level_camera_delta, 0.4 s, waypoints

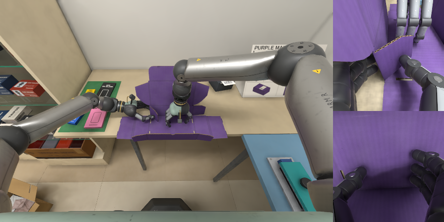R 60 573 408, -1 100 -1, -100 -1 -2, 70, tips 0 -45 145, 23 43 146, 0 43 147, -23 43 147. L -77 552 452, 95 31 2, 1 6 -100, 32, tips 0 26 145, 23 -25 147, 0 -24 147, -23 -24 147. Base. Head 0 50. Camera 591, 0 77 64, 100 0 0

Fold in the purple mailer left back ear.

R502511498498499499502t500497500i500500500m500500500r500506502 L504501503502500500485t500490498i500508499m500506499r500506499 B500500500
